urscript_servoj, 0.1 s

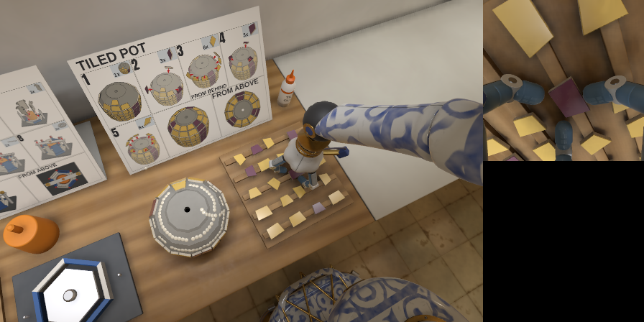R joints 4 38 9 102 -9 41 -116, 531 21 15, 0 -1 -100, -58 81 -1, 41, tips 0 -28 133, 25 14 132, -24 14 133. Torso joints 484. Base. Camera 355 304 713, 34 -22 -91, -44 -90 5
servoj([0.0704, 0.6579, 0.1561, 1.7858, -0.1604, 0.7069, -2.0191])
rq_move(182)
set_thumb([0.000, -0.028, 0.133])
set_index([0.025, 0.014, 0.132])
set_middle([-0.024, 0.014, 0.133])
set_torso([0.484])
set_base([0.000, 0.000, 0.0000])

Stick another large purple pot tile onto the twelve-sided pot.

servoj([0.0716, 0.6523, 0.1545, 1.7891, -0.1576, 0.7094, -2.0134])
set_index([0.025, 0.015, 0.132])
